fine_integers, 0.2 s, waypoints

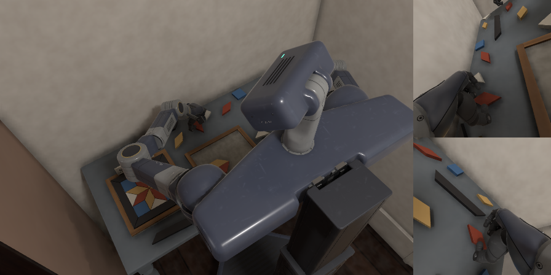R 473 -486 31, 0 0 -100, 99 13 0, 23, tips 16 20 107, 16 74 108, 6 43 74, -10 40 66, -21 39 60. L 587 -20 17, 0 0 -100, -46 89 0, 24, tips 16 -20 107, 16 -74 108, 6 -44 74, -10 -41 66, -22 -40 59. Base. Camera -238 335 1133, 54 -25 -81, -52 -85 -8
47322,-48600,3060,20724,23552,-24,2348,1613,2009,10661,1647,7373,10762,597,4341,7392,-1005,3993,6615,-2131,3892,5982,58704,-2026,1714,7384,-30536,13,2353,1619,-2014,10667,1636,-7379,10783,614,-4355,7418,-1021,-4052,6564,-2173,-3961,5917,0,0,0

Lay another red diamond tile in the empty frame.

47293,-48561,3018,20726,23553,-23,2373,1612,2002,10661,1634,7385,10709,596,4345,7502,-1020,3987,6556,-2137,3893,5998,58620,-2081,342,7488,-30468,48,2224,1619,-2214,10617,1615,-7233,10732,616,-4377,7387,-1024,-4058,6522,-2151,-3961,5918,-17,0,0
